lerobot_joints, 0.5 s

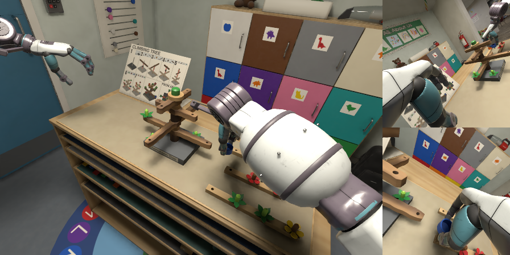R joints 130 47 -83 110 -119 86 -110, 798 -160 126, 0 0 -100, 99 -14 0, 19, tips 21 30 153, 22 85 154, 9 55 80. L joints 131 83 -78 93 127 -55 -39, 746 487 244, 30 -29 -91, -66 62 -42, 74, tips 22 -11 153, 34 -105 155, 9 -105 155. Torso joints 270. Base. Camera 277 -255 572, 73 34 -59, 46 -88 7
{"right_j1.pos": 129.7, "right_j2.pos": 47.0, "right_j3.pos": -82.6, "right_j4.pos": 109.7, "right_j5.pos": -119.5, "right_j6.pos": 85.9, "right_j7.pos": -110.2, "right_grip.pos": 16, "right_thumb_x.pos": 21.4, "right_thumb_y.pos": 30.4, "right_thumb_z.pos": 153.1, "right_index_x.pos": 22.5, "right_index_y.pos": 85.3, "right_index_z.pos": 154.5, "right_middle_x.pos": 9.0, "right_middle_y.pos": 55.0, "right_middle_z.pos": 79.6, "left_j1.pos": 131.1, "left_j2.pos": 82.9, "left_j3.pos": -78.1, "left_j4.pos": 93.3, "left_j5.pos": 127.0, "left_j6.pos": -54.5, "left_j7.pos": -39.2, "left_grip.pos": 62, "left_thumb_x.pos": 21.5, "left_thumb_y.pos": -10.9, "left_thumb_z.pos": 153.1, "left_index_x.pos": 33.8, "left_index_y.pos": -104.6, "left_index_z.pos": 154.5, "left_middle_x.pos": 8.8, "left_middle_y.pos": -105.4, "left_middle_z.pos": 154.6, "t1.pos": 270.3, "forward.pos": 0.0, "left.pos": 0.0, "turn_left.pos": 0.0}

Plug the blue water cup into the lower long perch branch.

{"right_j1.pos": 132.8, "right_j2.pos": 37.2, "right_j3.pos": -81.1, "right_j4.pos": 104.1, "right_j5.pos": -117.7, "right_j6.pos": 90.8, "right_j7.pos": -107.9, "right_grip.pos": 4, "right_thumb_x.pos": 22.2, "right_thumb_y.pos": 39.7, "right_thumb_z.pos": 151.3, "right_index_x.pos": 23.5, "right_index_y.pos": 76.6, "right_index_z.pos": 152.6, "right_middle_x.pos": 9.0, "right_middle_y.pos": 55.6, "right_middle_z.pos": 79.0, "left_j1.pos": 131.1, "left_j2.pos": 82.8, "left_j3.pos": -78.1, "left_j4.pos": 93.3, "left_j5.pos": 127.0, "left_j6.pos": -54.5, "left_j7.pos": -39.2, "left_grip.pos": 62, "left_thumb_x.pos": 21.4, "left_thumb_y.pos": -11.2, "left_thumb_z.pos": 153.1, "left_index_x.pos": 33.8, "left_index_y.pos": -104.6, "left_index_z.pos": 154.5, "left_middle_x.pos": 8.6, "left_middle_y.pos": -105.0, "left_middle_z.pos": 154.7, "t1.pos": 270.3, "forward.pos": 0.2, "left.pos": 0.0, "turn_left.pos": 0.0}
